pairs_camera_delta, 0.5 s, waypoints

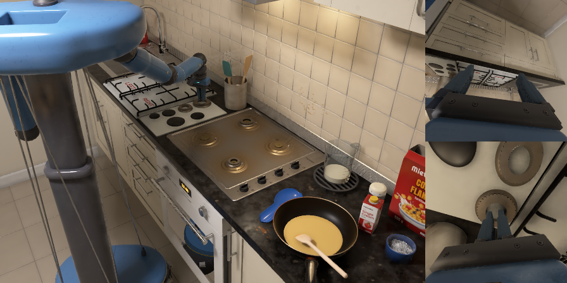R -59 -238 2233, 5 80 60, -90 -22 37, 12. L -782 -250 1996, 42 40 82, -71 -42 57, 94. Base. Camera 1066, -2 -84 -55

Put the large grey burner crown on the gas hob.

R: position x=+1 y=+14 z=+10 rotation rx=-0.1 ry=-0.4 rz=-0.2 grip=+20 | L: position x=+0 y=+0 z=+0 | base forward=+0 left=+0 turn_left=+0.0
